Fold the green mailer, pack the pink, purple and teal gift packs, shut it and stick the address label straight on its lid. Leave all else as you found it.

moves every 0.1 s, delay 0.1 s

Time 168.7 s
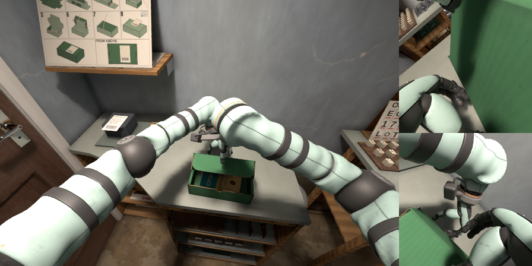C542 R517593332497600492519508598056t512505604i518574605m504574605e579575289 L516626355470595489405470507052t512493604i518428605m503429605e464569306 E508534

R500498499
hold
hold
R499502498 L499498497
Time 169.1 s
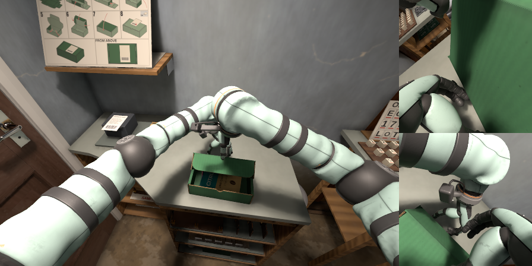C542 R517592334497599486520514597056t512505604i518574605m504574605e579572291 L515625355470595489405470507052t512493604i518428605m503429605e463569306 E508534

R499507497500499500500 L498498496500499500500
R499513495 L498498496
R499517494501499500500 L498498496500499500500i499501500
R498518492503499500500
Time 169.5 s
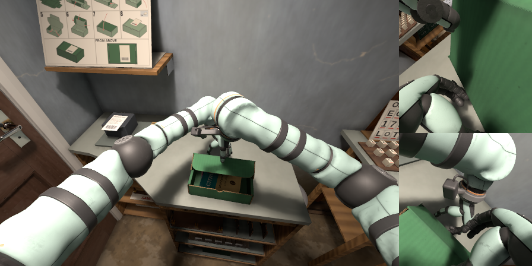C542 R517595333498599486519514597056t512505604i518574605m504574605e579575289 L515625355470595488405470506052t512493604i518428605m503429605e462569307 E508534

R498519491504500500500e500523491 L499498497
R499520492506500499500
R499521493509500498500 Lt500501500i500499500m500499500
R499520495512500497500 L499498498500498501500i501499500
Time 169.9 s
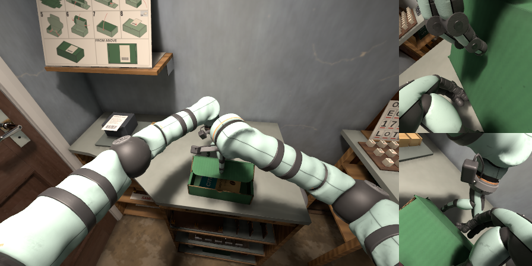C542 R517603330498600491519509598057t512504604i518574605m504574605e579584286 L515625354470595488405470505052t512493604i517428605m503429605e461570307 E508534

R499519497512500497500t501502501 L499499497500496502500
R500518500509500498500t501503501 L499499497500496503500
R501516502507500499500t501504501 L500498497500497503500
R501513500507500499500t501506501 L500499498500498502500
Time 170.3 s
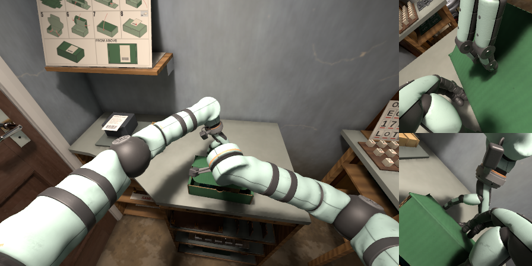C542 R516613330502600509518491598060t512501604i518574605m504574605e581591282 L515625354468594487405468501053t512494604i517427605m503428605e461570307 E508534

R499511497506500499500t501504501i500503500m500503500 L499499498
R499509495502500500500
R499509494496500501500i500503500
R499509496488500502500 Li501500501
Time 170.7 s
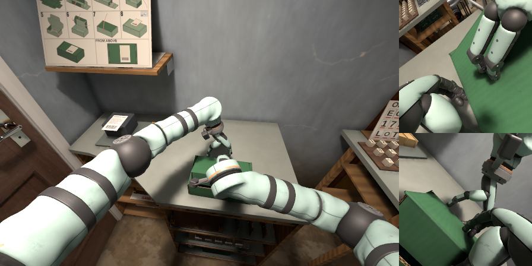C542 R516618329502599516518484597063t513501605i518576605m504577605e582594280 L515625354466593486406466499054t512494604i517427605m503428605e461569307 E508534

R500508499482500503500t500505500i500496500m500497500
R501506503487500503500t500508500i500493500m500496500
R501506506t500509501m500495501
R501506505500500500500t500510501i500494501
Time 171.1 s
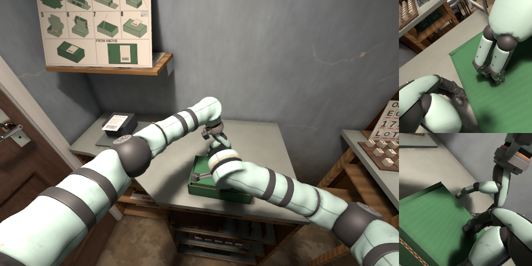C542 R516621329499600499518501598064t513500605i518575605m504576604e581594280 L515625354467593486406466499054t512494604i517427606m503428605e461569307 E508534

R500503503504500499500t500507500i500499501m500499501
Rt500495499i500508500m500505501 Li501500499
Ri500512499
Rt500493499i500512499m500505500 Li501501499
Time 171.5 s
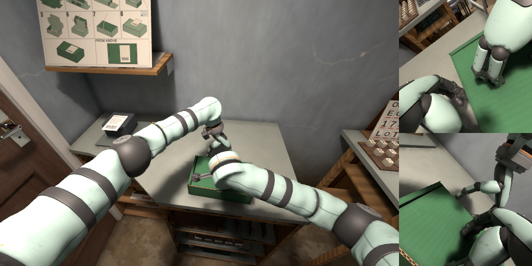C542 R516623330500600502518498598050t513508605i518569606m504574605e581594280 L515625354466593486406466499054t512494604i518427606m503428605e461569307 E508534

Ri500505499m500506500 Li501501500
R500499499500499500500i500499500 L499498499500500499500
R500493499500494500500i500497500m499506500 L492495504503496496500
R501486499501487501500t500504500i500496500m500498500 L482490510506492492500
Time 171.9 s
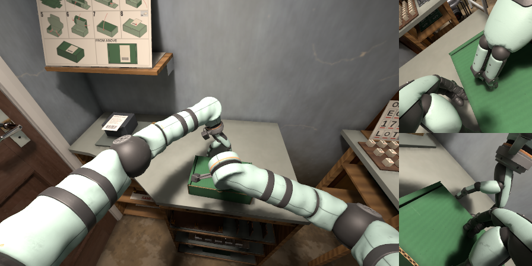C542 R516623330500600503518497598063t513502604i518579605m504576605e581594279 L515625354467593486406466499054t512494604i518427605m503428605e461569307 E508534

R505479499502479502500t500510500i500491500m500489500 L466485513509486485500
R512476499502472502500t500513500i500487500m500488500 L452482513512481480500i499500500e415512495
R522481498503468502500t500505500i500492500m500489500 L445480511513480478500
R532487498503466502500t500504500i500495500m500495500 L443479508514479478500t500497500i499503500m500503500
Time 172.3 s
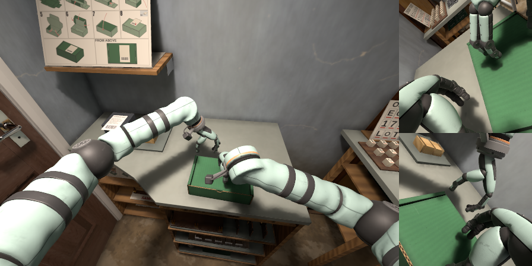C542 R519616330497600504487495599048t513510604i518570605m503570605e592589278 L502620360488599495404488476053t512494604i519428605m503428605e432573307 E508534

R537491499503466502500t500499500i500499500m501500500 L443480501514478478500t500492500i500509500m500508500
R538492499503467502500t500509499i500494499m500499499 L443481494514479478500t500499500i500502500m500503500
R538492499503467503500t500501500i500498500m500498500 L443481488514479478500t501490499i500506500m500503500
R538492500503467503500t500506500i500496500 L444482485514479478500t500499500i500502500m500502500
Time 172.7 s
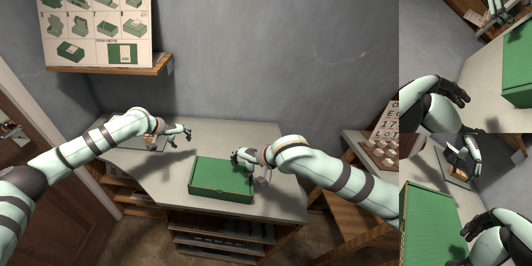C542 R534612330492599507440490580039t513513604i518565605m504566605e611582267 L478612362520596518418526449044t512489605i518433605m503433605e398579291 E508534

R537492501503468502500t501516497i500490499m500493499e513492488 L445486488514481481500t500496500i500505500m500505500
R535492501503469502500t500499500i500501500m500499500e505498494 L445492495514482485500t500496500i500504500
R528494500503475502500 L445500505513483489500t500496500i500504500m500504500
R519495500502483501500i500506501m500503501 L444506513512485492500t501488498i500508499m500503499
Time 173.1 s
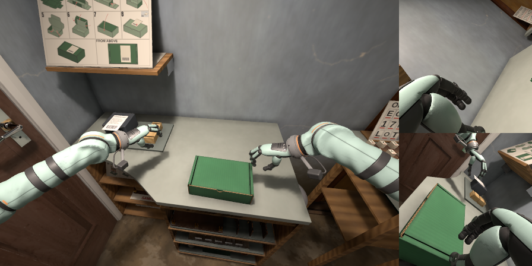C542 R550609331485599506410484542022t514524603i518557604m504561604e619577261 L454605358536581546447558438036t513485604i518437605m503437605e381585267 E508534

R509497500501491500500 L443509516512485494500t500499500i500501500m500501500
L443510517512485495500t500494499i500504499m500502500
R500499498 L443510516512485495500t500504501i500497501m500500501
L443510516512485495500
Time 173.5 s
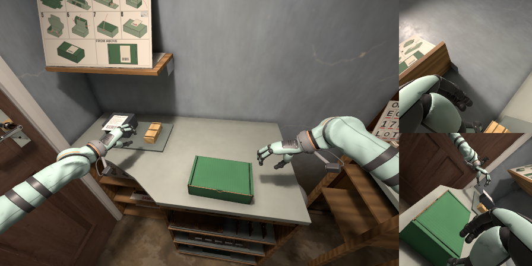C542 R555608331483598506405482526035t513515604i518563605m504563605e619577261 L430608365531568567467574441026t513479604i518442605m504439605e379590256 E508534

L443510517512484495500t500504501
L445510517511484495500i500499500
L450513519510486495500
L459515522509488496500
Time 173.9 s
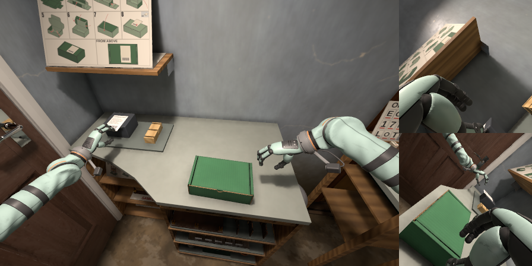C542 R555608331483598505405482526036t513515604i518563605m504563605e619577261 L405612373520552583486585450030t513482605i518439606m504439605e381594255 E508534

L476515521506492498500
L491514517502495499500
L498507509
hold
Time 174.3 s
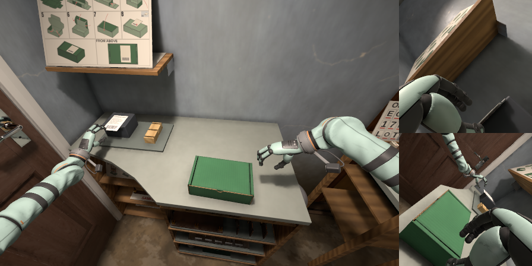C542 R555608331483598505405483527036t513515604i518563605m504563605e619577261 L394618382512544589495590457031t513482605i518439606m504439605e387597264 E508534

hold
L500499499
hold
hold
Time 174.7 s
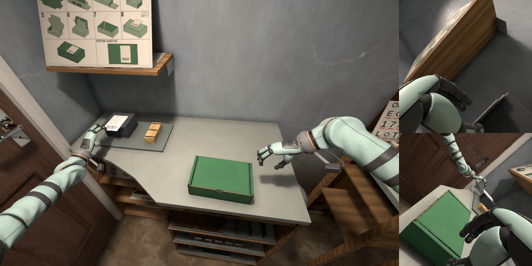C542 R555608331483598506405483527036t513515604i518563605m504563605e619577261 L393619383511544589495590456031t513482605i518439606m504439605e388597265 E508534

R501500500
R501499499
hold
hold
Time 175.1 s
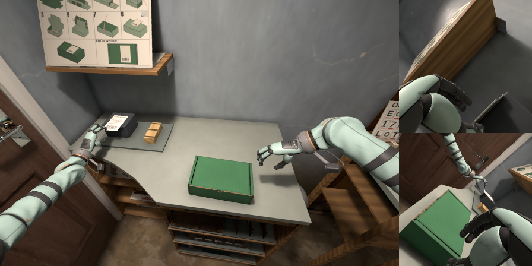C542 R555608331483598505405483526036t513515604i518563605m504563605e619577261 L393619383511544589495590456031t513482605i518439606m504439605e388597265 E508534

hold
L501499505
L502499511500501501500
L503500515
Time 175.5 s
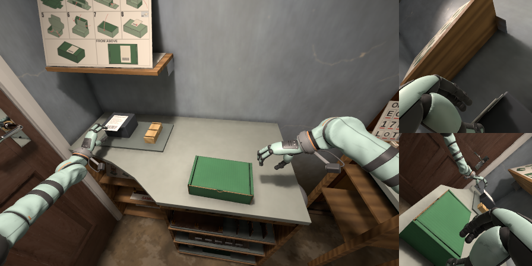C542 R555608331483598505405483527036t513515604i518563605m504563605e619577261 L394619385512544589495590456031t513482605i518439606m504439605e389597266 E508534

L503500517500501500500
L503498512
L503497506
L502498502
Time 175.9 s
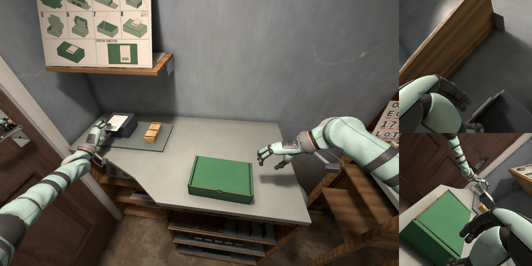C542 R555608331483598505405483527036t513515604i518563605m504563605e619577261 L395620391513544589494590457031t513482605i518439606m504439605e393595274 E508534

hold
hold
Lt500496500i500504500m500503500
Lt500494500i500506500m500505500
Lt500494500i500506500m500505500
